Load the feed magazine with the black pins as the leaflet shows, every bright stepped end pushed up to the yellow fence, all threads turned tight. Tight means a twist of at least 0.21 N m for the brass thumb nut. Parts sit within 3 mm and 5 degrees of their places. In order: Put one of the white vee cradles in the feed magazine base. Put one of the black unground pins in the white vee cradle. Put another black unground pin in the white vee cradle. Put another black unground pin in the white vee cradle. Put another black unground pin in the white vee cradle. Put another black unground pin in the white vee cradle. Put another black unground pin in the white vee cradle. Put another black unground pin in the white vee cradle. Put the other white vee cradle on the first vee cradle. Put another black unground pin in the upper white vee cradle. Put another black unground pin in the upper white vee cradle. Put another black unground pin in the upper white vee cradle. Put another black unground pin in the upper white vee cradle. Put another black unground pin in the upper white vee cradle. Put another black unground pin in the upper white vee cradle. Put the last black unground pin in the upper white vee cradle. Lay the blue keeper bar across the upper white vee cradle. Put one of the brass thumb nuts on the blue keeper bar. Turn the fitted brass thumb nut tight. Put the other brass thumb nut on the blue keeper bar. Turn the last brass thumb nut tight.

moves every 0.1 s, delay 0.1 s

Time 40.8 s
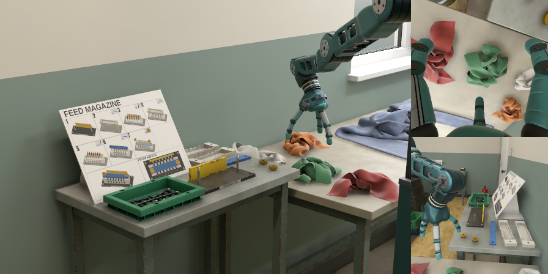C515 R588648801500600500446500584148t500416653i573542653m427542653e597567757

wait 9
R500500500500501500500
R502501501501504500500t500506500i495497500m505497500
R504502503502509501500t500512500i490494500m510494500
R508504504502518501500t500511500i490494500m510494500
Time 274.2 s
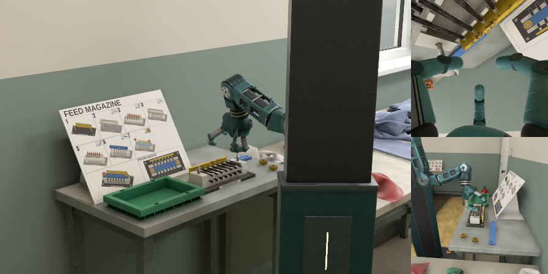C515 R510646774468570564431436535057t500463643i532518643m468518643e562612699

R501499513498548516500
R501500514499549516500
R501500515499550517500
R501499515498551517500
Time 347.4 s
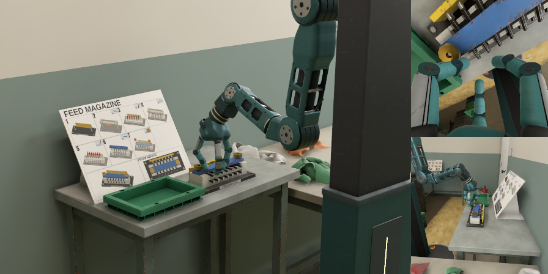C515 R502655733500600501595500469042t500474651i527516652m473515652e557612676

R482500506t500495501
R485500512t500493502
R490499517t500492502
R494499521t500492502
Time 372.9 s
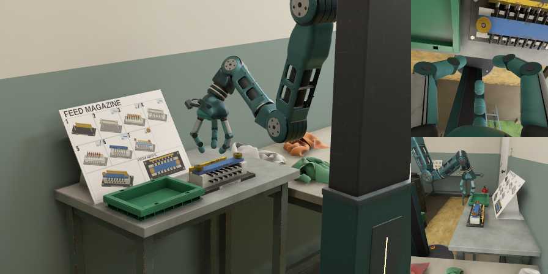C515 R501637728500600500592500539049t500467652i528516652m471517652e551610686

hold
hold
hold
hold
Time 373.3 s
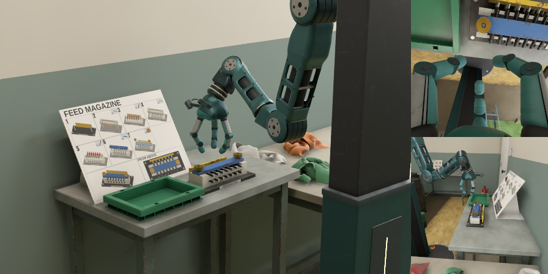C515 R501637728500600500592500539049t500467652i528516652m471517652e551610686

done
